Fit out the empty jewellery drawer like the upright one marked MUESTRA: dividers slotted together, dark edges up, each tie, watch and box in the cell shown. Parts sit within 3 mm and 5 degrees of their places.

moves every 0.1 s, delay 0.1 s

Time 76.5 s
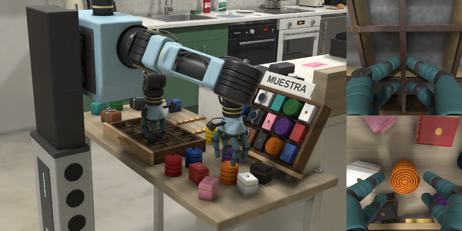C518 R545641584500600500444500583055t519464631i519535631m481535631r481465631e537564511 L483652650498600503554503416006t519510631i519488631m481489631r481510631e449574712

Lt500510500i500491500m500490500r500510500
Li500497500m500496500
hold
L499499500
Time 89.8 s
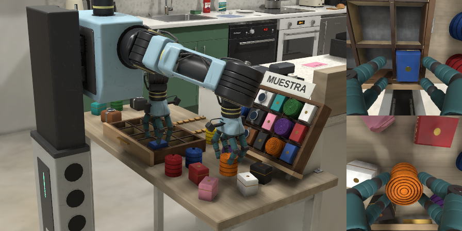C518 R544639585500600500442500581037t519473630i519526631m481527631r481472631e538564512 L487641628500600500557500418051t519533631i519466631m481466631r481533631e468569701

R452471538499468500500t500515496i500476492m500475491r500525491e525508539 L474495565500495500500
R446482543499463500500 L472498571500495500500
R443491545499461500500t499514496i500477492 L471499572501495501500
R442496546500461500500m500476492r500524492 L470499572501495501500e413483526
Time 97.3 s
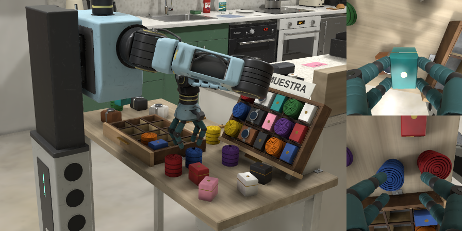C518 R515638606499600501411500454048t519468631i519531631m481532631r481468631e551569543 L450629718500600501572501431034t519524630i519474631m481475631r481525630e375558706

R557500446499505499500 L555499444499507499500
R557500446499506499500 L555499444499507499500
R557500446499505499500 L555500444499507499500e577493529
R557500446500505499500 L556500444499507499500e583492521
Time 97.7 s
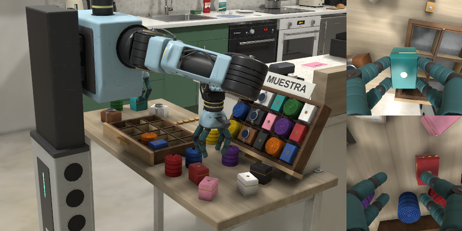C518 R534638588499600500409499459048t519468631i519531631m481532631r481468631e542563517 L468629701500600501567501425034t519524630i519474631m481475631r481525630e393556717

R553501449500505499500 L555500445500507499500e586494513
R548502454500505499500 L555499445500506499500e586495504
R539504463 L551500447499506499500e581499496
R528506473499503499500 L547501452499506499500e571500491
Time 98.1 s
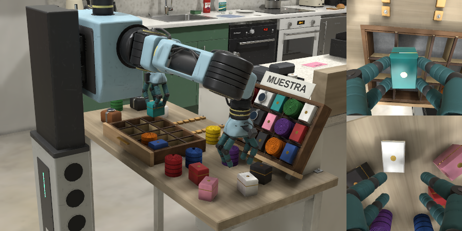C518 R551639572499600501407500464048t519468631i519531631m481532631r481468631e531558504 L486629683500600501561501421034t519524630i519474631m481475631r481525630e420554722

R517506483 L537502461499505499500e558502487
L528503471
L517503482499502499500
L508502490
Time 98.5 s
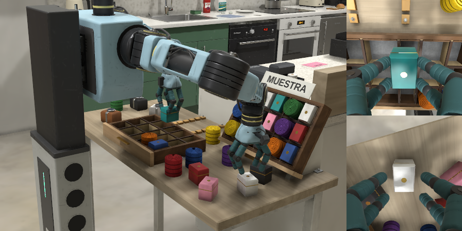C518 R557641566500600500406500466048t519468631i519531631m481532631r481468631e528557501 L498630671500600501557501418034t519524630i519474631m481475631r481525630e441554719

R499499501500500500500
hold
L499500500
hold
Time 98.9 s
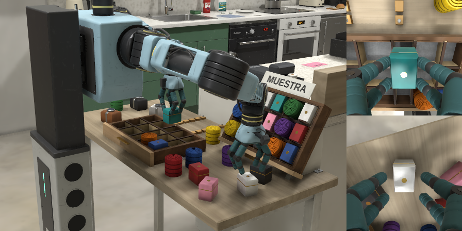C518 R557641566500600500406500466048t519468631i519531631m481532631r481468631e528557501 L500630669500600500556500417034t519524630i519474631m481475631r481525630e444555718

hold
hold
R498499500 L498500501
R497499501 L497500501
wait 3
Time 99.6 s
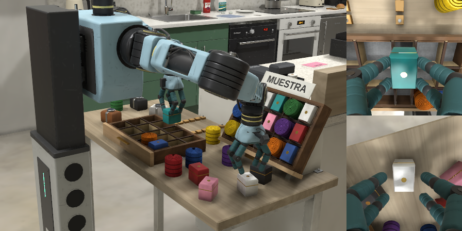C518 R557641567500600500406500466048t519468631i519531631m481532631r481468631e528557501 L500630669500600500556500417034t519524630i519474631m481475631r481525630e444555718

hold
L499506500
L500513500501501501500
L499523500
L499529500
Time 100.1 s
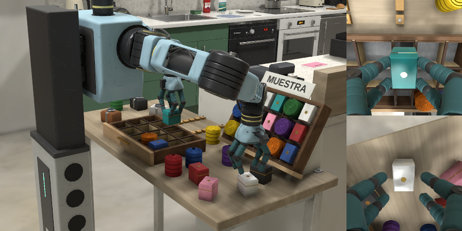C518 R556641567500600500406500466048t519468631i519531631m481532631r481468631e528557501 L500632669500600500556500417034t519524630i519474631m481475631r481525630e444556718

L499531500
L499529500
L499524501
L498517500
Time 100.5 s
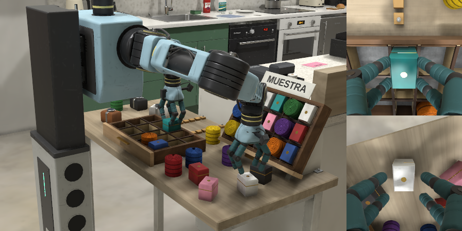C518 R556641567500600500406500466048t519468631i519531631m481532631r481468631e528557501 L500642669499600501555501417034t519524630i519474631m481475631r481525630e446560717

L498510500
hold
L499501500
hold
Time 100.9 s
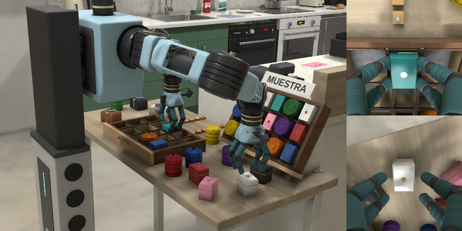C518 R556641567500600500406500466048t519468631i519531631m481532631r481468631e528557501 L500646670499600501555501417034t519524630i519474631m481475631r481525630e447562716

hold
Lt500492498i500515496m500514496r500487496
Lt500499500i500499500m500501500r500501500
Lt500502500i500498500m500498500r500502500
Lt500504500i500496500m500496500r500504500
Lt500511500i500490500m500490500r500510500
Lt500513500i500489500m500488500r500512500
Lt500509500i500492500m500491500r500509500
